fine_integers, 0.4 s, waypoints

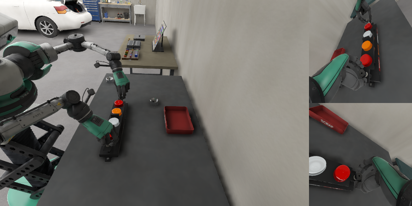R 530 -173 88, 1 1 -100, 97 -24 1, 32, tips 15 23 124, 24 70 125, 6 70 125, -10 41 65, -21 39 59. L 530 171 88, 0 1 -100, -49 87 1, 32, tips 15 -24 124, 23 -70 125, 7 -70 125, -10 -40 66, -21 -40 59. Base. Camera 690 -605 596, 5 81 -58, 100 -2 5
52963,-17280,8798,-24776,-19296,-190,3190,1513,2337,12448,2358,7027,12541,618,7028,12518,-1011,4132,6489,-2124,3920,5888,53027,17142,8799,-8027,30370,126,3162,1521,-2351,12424,2337,-7015,12540,658,-7012,12523,-976,-4011,6574,-2146,-3955,5926,0,0,0

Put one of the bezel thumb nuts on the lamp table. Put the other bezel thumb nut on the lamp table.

53020,-17269,8688,-30696,-6651,24,2214,1512,2837,12448,2358,6527,12541,618,6528,12518,-1011,4032,6589,-2073,3931,5928,53018,17130,8743,5969,30833,98,2186,1522,-2852,12423,2337,-6515,12540,658,-6512,12523,-980,-4013,6592,-2123,-3950,5855,21,12,4
